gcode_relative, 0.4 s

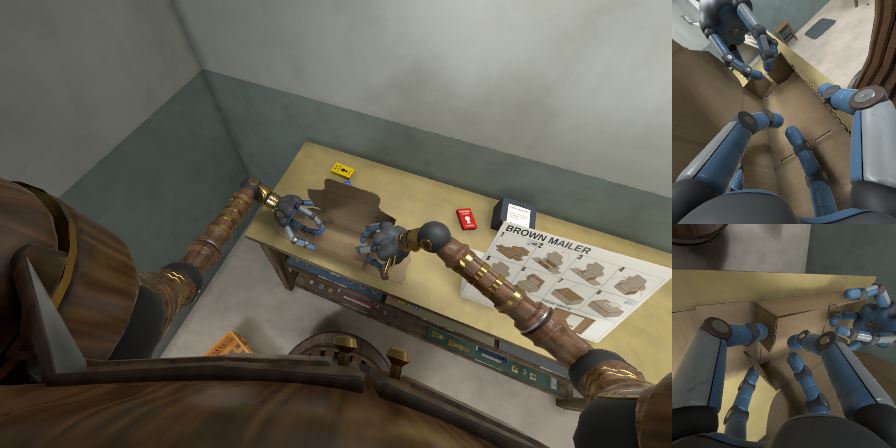R 498 -1 71, 15 57 -81, 76 45 46, 45, tips 0 -45 179, 20 0 179, 0 20 179, -71 -2 185. L 537 174 50, -21 -92 -34, -98 19 10, 132, tips 0 75 182, 15 0 179, 0 -76 179, -13 3 176. Base. Camera 98 14 916, 48 11 -87, 22 -98 0

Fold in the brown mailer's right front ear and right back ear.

T1 G91 G1 X7.5 Y27.0 Z-8.4 A0.0 B0.0 C0.0 S44.2
T1 M100 (thumb) 0.0 4.1 1.1
T2 G91 G1 X0.3 Y-0.6 Z0.0 A-0.2 B0.2 C-0.1 S115.9
